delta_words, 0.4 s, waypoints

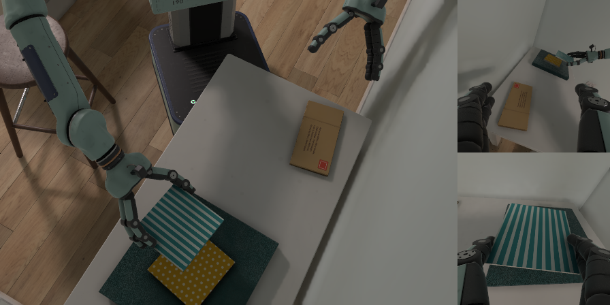R -87 1018 293, 63 61 -49, -57 -7 -82, 141, tips 0 -83 178, 15 74 180, -15 86 177. L 353 910 676, -34 46 -82, -92 -34 18, 152, tips 0 92 177, 15 -91 178, -15 -91 178. Camera 1150, 5 91 41, 100 -6 0

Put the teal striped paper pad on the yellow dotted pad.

R left 2 down 17 near 52 tipnear 1 cw 2 close 15t500521505i500486502m500476506 L right 0 tipaway 0
